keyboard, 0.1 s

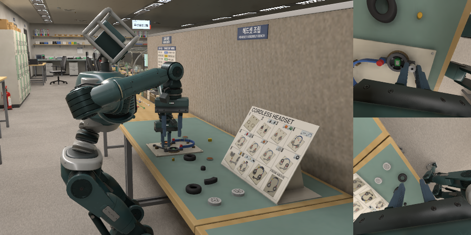R -15 278 1068, 0 100 0, -100 0 4, 39. L -53 471 1569, 0 100 0, -97 0 -25, 19. Base. Camera 517, 0 21 98, 100 0 0

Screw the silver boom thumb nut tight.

L> e12 x10
